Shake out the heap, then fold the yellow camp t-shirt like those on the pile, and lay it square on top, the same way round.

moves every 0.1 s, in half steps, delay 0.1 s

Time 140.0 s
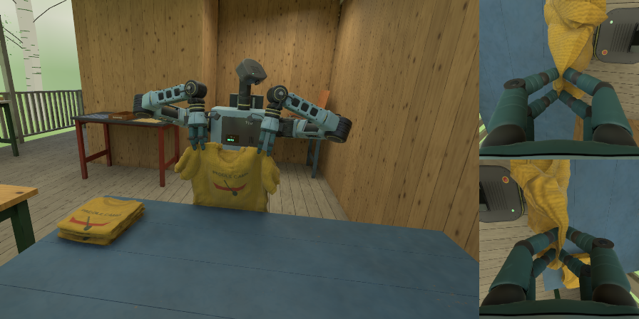C517 R462562488511597478485479403000t518498630i519511631m481502630r481490631e392532539 L524562481484597481509520598000t520509628i519493627m481492628r481506627e602540509

B552499500
B549499500
B544499500
B537499500
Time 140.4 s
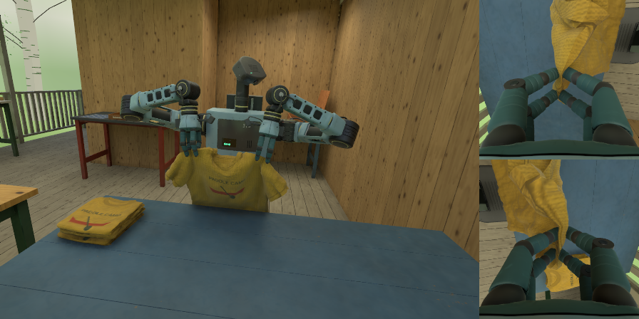C517 R459562466511597478485479403000t518498630i519511631m481502630r481490631e389532517 L521563459484597482509520598000t520509628i519493627m481492628r481506627e599540486

B529499500
B520500500
B510500500
hold
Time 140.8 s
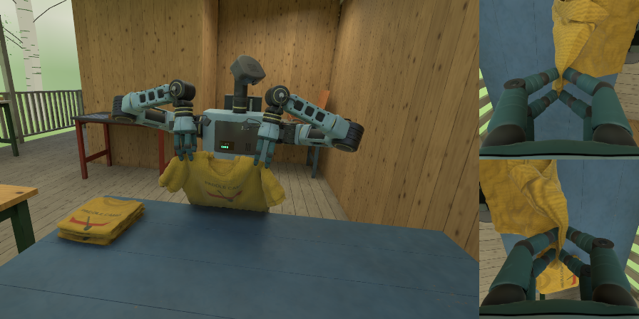C517 R457562454511597478485479403000t518498630i519511631m481502630r481490631e387532503 L520562447484597482509520598000t520509628i519493627m481492628r481506627e597540473

hold
hold
hold
hold
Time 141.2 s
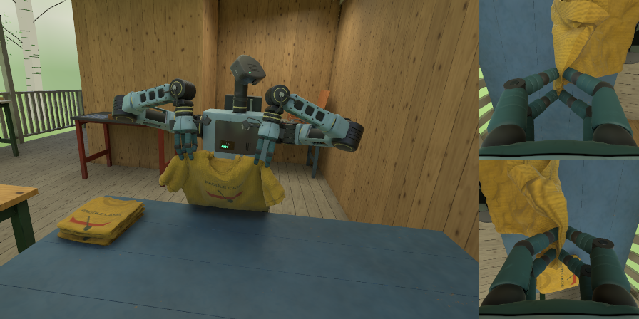C517 R457562455511597477485479403000t518498630i519511631m481502630r481490631e387532503 L520562448484597481509520597000t520509628i519493627m481492628r481506627e597540472

hold
hold
hold
hold
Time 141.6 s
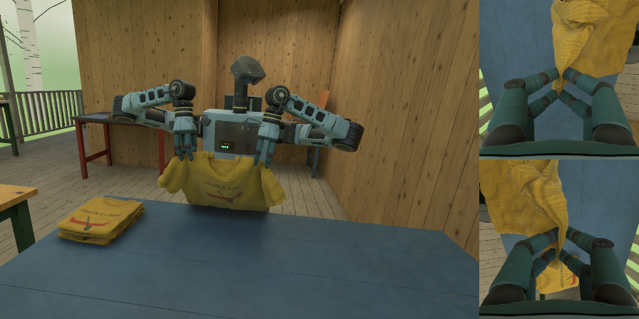C517 R457562455511597478485479403000t518498630i519511631m481502630r481490631e387532503 L520562448484597481509520598000t520509628i519493627m481492628r481506627e597540472

hold
hold
hold
hold
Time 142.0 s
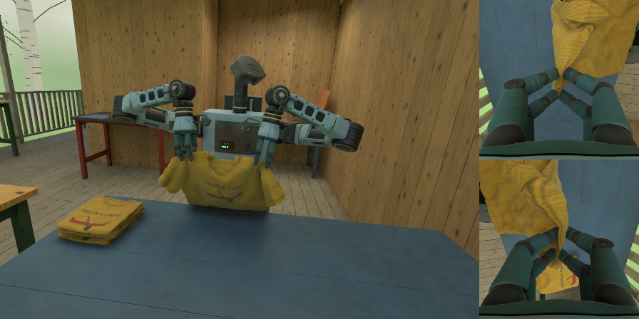C517 R457562455511597478485479403000t518498630i519511631m481502630r481490631e387532503 L520562448484597481509520598000t520509628i519493627m481492628r481506627e597540472

hold
R501508496 L501508496
R499520487502500501500 L502520487501500498500
R499534477503500502500 L503534478502500497500
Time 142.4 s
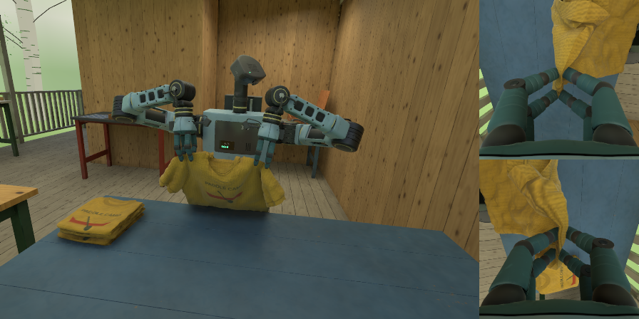C517 R457563454511597478485479403000t518498630i519511631m481502630r481490631e387532503 L520563447484597481509520598000t520509628i519493627m481492628r481506627e597541472

R497544469505500503500 L503546471503500495500
R497550466505498503500 L502550465503500495500
R497552466502498504500 L504552463503500495500
R497554466502498504500 L504552463
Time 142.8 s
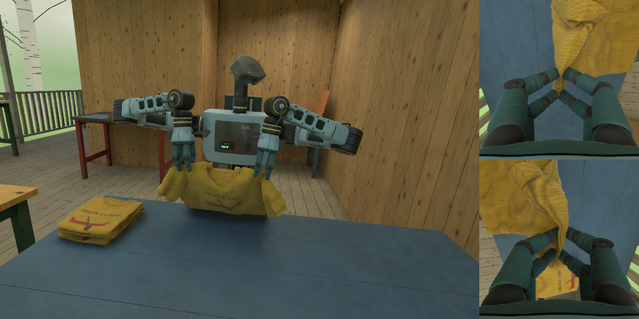C517 R456571448509598481486482402000t518498630i519511631m481502630r481491631e389534500 L520571441487598484509517598000t520509628i519493627m481492628r481506627e596544471

R498552464502500504500r500543463 L502552465501500496500
R496552463505500503500 L501552464502500494500
R496552463505500503500 L501552464503500495500
R495552465 L499552463503500495500
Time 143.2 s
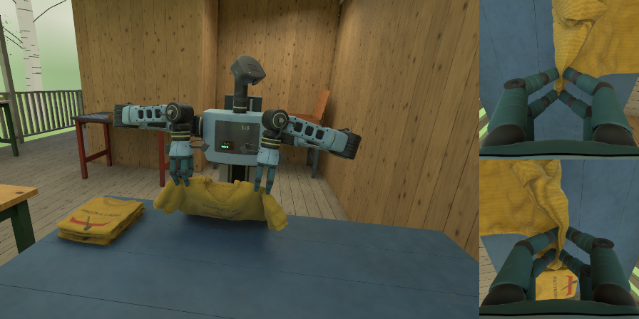C517 R456581442507598484487485402000t518498630i519511631m481502630r481491631e391538496 L521581434490598486510515598000t520509628i519493627m481492628r481506627e595548470

R497552466503498502500e515514481 L498552464502500497500
R497552466503498502500 L497550466502500497500
R496550463503500502500 L498550464502500497500
R496552463503500502500 L496552463504500498500
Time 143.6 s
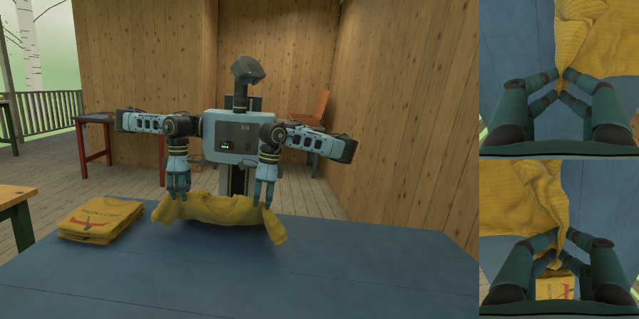C517 R455591435505599487488488401000t518498630i519511631m481502630r481491631e394541492 L520591427492599488510512599000t520509628i519493627m481492628r481506627e592551468

R495552465504500501500 L496554463504502498500
R494552464504500501500 L498552464504502498500
R495552465504500501500 L498552464502500497500e472514488
R494550464503500502500 L496550463502500497500e474508489
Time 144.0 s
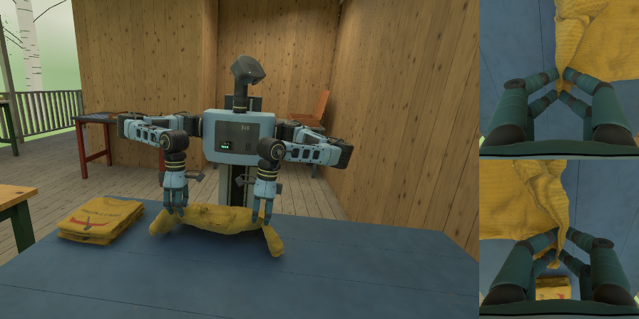C517 R454601428505599490488491401000t518498630i519511631m481502630r481491631e397545489 L520601420494599492511509599000t520510628i519493627m481492628r481506627e588555466

R495550462505500503500 L496550463504500498500e468512487
R493550461 L496548461504500498500
R494546459503500502500 L497546459504500498500
R494546459505500503500 L496546456503500495500
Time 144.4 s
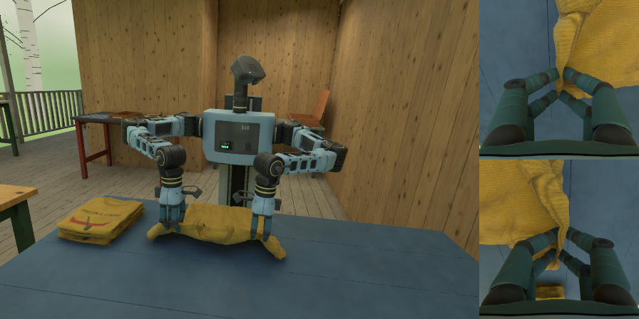C517 R453610420503600494488494401000t518498630i519511631m481502630r481491631e403549484 L519610413495600495511506599000t520510628i519493627m481492628r481506627e582557464

R495542458507500505500 L496542456503500495500
R495538458505500503500 L495538458505500496500
R495532462505500503500 L496532463505500496500
R496524471 L498524472t499474484
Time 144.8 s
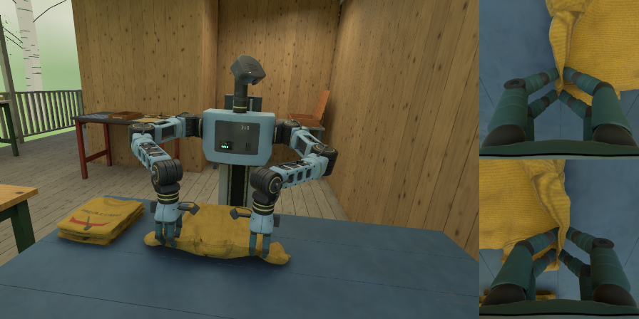C517 R452618413501600498488498401000t518498630i519511631m481502630r481491631e411553480 L518618405498600499511501599000t520510628i519494627m481492628r481506627e573560462

R498516479503500502500 L497516481501500496500
R500508490 L500508490
L500502497
hold
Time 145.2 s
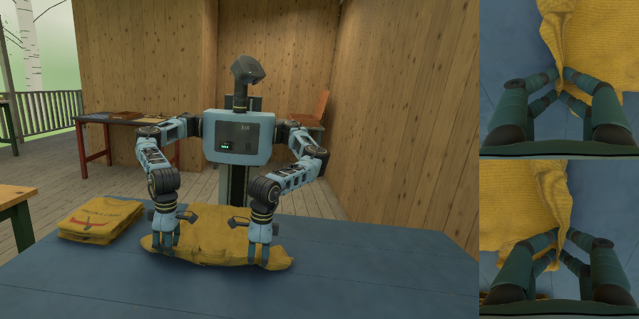C517 R452621409500600500488501401000t518498630i519511631m481502630r481491631e418555477 L518621401500600500511500599000t520510629i519493627m481492628r481506627e566561461

hold
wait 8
R499502502 L502502501
R498506499 L501506498502500501500
R498512496 L501510496
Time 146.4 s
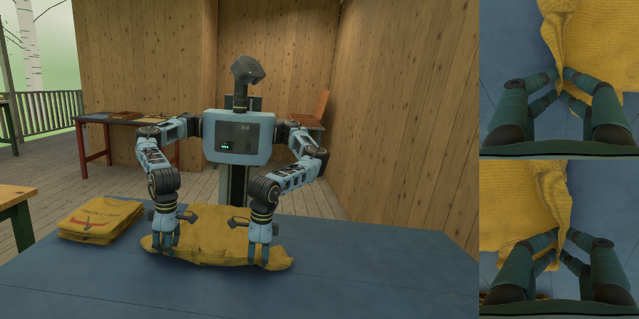C517 R451621409500600500488500401000t518498630i519511631m481502630r481491631e418556477 L518621401500600500511500599000t520510629i519493627m481492628r481506627e566561461

R496514495503498500500 L501514496503500500500
R496516495 L501516496503500500500
R498516496503500500500 L501516496
R498514496 L501514496503500500500
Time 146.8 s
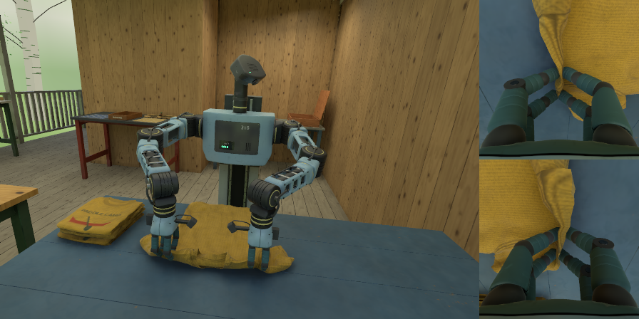C517 R451624407500600501489501401000t518498630i519511631m481502630r481491631e420557476 L518624400500600501511499599000t520510629i519493627m481492628r481506627e564562461

R498512496502500501500 L501512496
R498510496 L500510497
R498506499 L501508498
R499502502500500500500 L500504500500502500500
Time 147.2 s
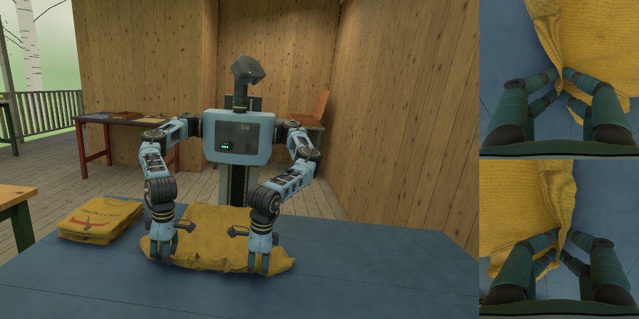C517 R450626406500600503489503401000t518498630i519511631m481502630r481491631e423559476 L518626398500600503511497599000t520510629i519494627m481492628r481506627e560563461

L500500503
hold
R500500503
hold
